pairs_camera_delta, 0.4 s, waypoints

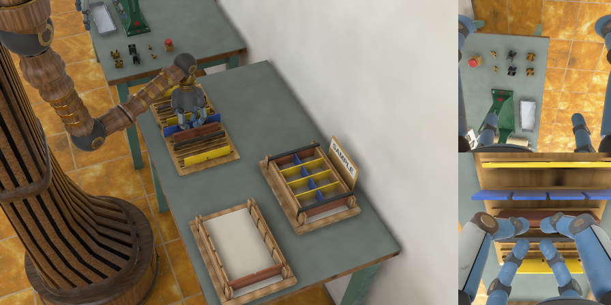R -154 -121 1945, 0 66 75, 92 30 -26, 29, tips 0 -24 179, 24 0 179, 0 24 178, -24 0 179. L -543 -599 2113, 7 64 77, -35 74 -58, 195, tips 0 110 179, 110 0 179, 0 -110 179, -110 0 179. Base. Camera 1487, 0 -66 -76

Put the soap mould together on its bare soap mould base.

R: position x=+0 y=+24 z=+27 grip=-1 thumb thumb_x=+0 thumb_y=+0 thumb_z=+0 index index_x=+0 index_y=+0 index_z=-1 middle middle_x=+0 middle_y=+0 middle_z=+0 ring ring_x=+1 ring_y=+0 ring_z=+0 | L: position x=+0 y=+0 z=+0 rotation rx=+0.1 ry=+0.0 rz=+0.0 | base forward=+0 left=+0 turn_left=+0.0
